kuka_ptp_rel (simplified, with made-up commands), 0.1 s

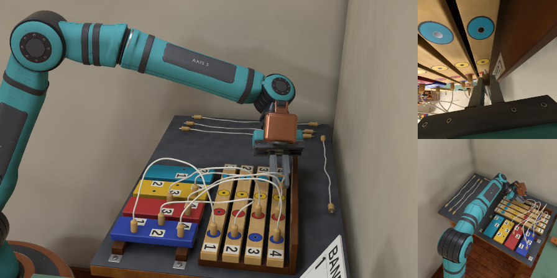R joints 29 21 88 -53 78 106, 664 -539 79, -39 -68 -62, 87 -49 0, 12. Base. Camera 45 -1278 642, 46 78 -43, 86 -51 0

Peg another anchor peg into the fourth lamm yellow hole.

PTP_REL {A1 -0.01, A2 0.05, A3 0.21, A4 -0.04, A5 -0.14, A6 0.22}
GRIP(0.0)
